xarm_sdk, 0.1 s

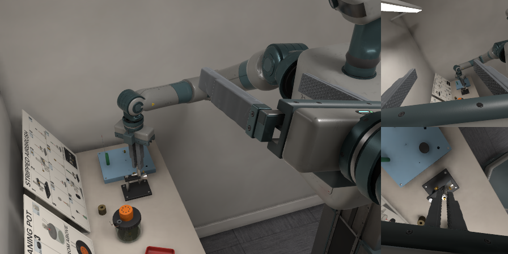R 455 -489 126, 0 0 -100, -73 69 0, 11. L 418 240 842, 7 -98 -16, -97 -3 -24, 128. Base. Camera 629 604 1078, -26 -77 -59, -95 32 0
right.set_servo_cartesian([455.2, -488.8, 125.9, 179.8, -0.1, -133.4])
right.set_gripper_position(75)
left.set_servo_cartesian([418.3, 239.7, 841.8, -124.1, -73.3, -142.8])
left.set_gripper_position(850)
base.move(0.0, 0.0, 0.0)

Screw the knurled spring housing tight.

right.set_servo_cartesian([455.2, -488.9, 125.2, 179.8, -0.1, -133.5])
right.set_gripper_position(2)
left.set_servo_cartesian([418.5, 239.7, 841.7, -124.0, -73.4, -142.9])
base.move(0.1, 0.0, 0.0)
